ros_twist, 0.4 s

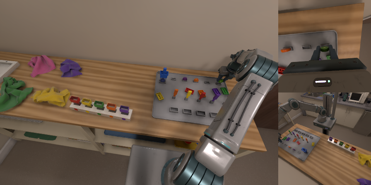R 696 -311 910, 20 0 -98, -1 -100 0, 30. Base. Camera -2 160 1573, 60 9 -79, 15 -99 0

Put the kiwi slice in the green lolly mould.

twist: {linear: {x: -0.070, y: 0.163, z: 0.112}, angular: {x: 0.00, y: 0.00, z: -0.01}}
gripper: {position: 0.029}
cmd_vel: {linear: {x: 0.000, y: 0.000}, angular: {z: 0.000}}
